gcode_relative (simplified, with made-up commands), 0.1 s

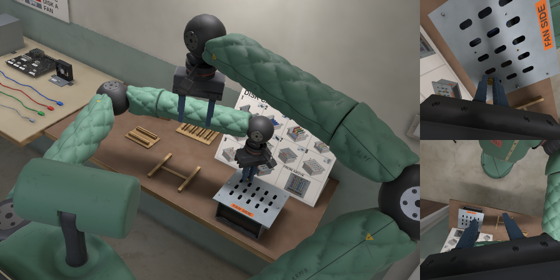R 430 -4 482, 0 0 -100, -47 88 0, 54. L 741 -58 97, 0 0 -100, -81 59 0, 13. Base. Camera -243 -410 1034, 70 37 -61, 55 -82 13

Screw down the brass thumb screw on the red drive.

T2 G91 G1 X-0.1 Y0.0 Z-0.4 A0.0 B0.1 C-11.8 S0.0
